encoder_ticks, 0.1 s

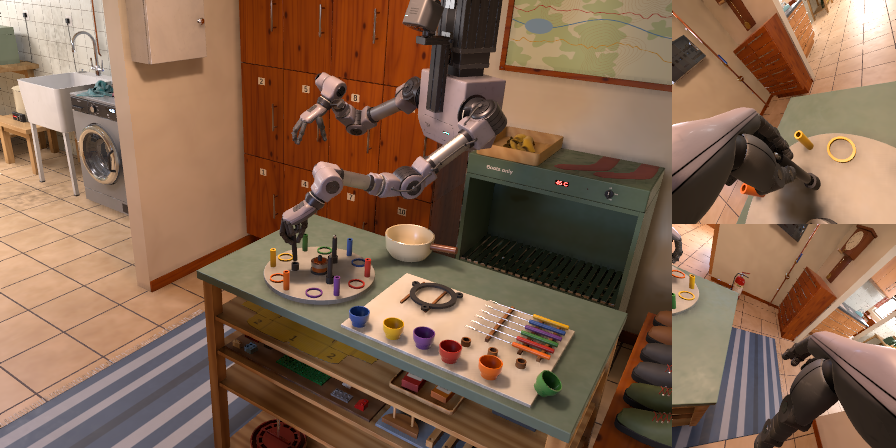R joints 28 51 121 -129 101 -156, 459 -312 292, 0 0 -100, 100 0 0, 96, tips 15 -12 123, 26 105 124, 5 106 125, -16 106 122, -40 102 103. L joints 48 -5 59 4 -71 -12, 722 196 126, 0 0 -100, -97 26 0, 8, tips 15 -36 124, 21 -59 125, 5 -58 125, -12 -42 56, -28 -40 51. Torso joints 731. Base. Camera 1317 1761 931, -39 -83 -41, -91 41 3
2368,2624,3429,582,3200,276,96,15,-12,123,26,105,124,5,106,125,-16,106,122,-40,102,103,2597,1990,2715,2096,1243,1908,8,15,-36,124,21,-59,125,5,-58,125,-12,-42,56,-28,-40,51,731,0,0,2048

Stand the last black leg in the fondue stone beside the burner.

2368,2624,3429,582,3200,276,96,15,-12,123,26,105,124,5,106,125,-16,106,122,-40,102,103,2592,1992,2724,2102,1242,1907,0,17,-49,119,21,-51,123,5,-51,122,-11,-41,56,-27,-39,52,731,0,0,2048
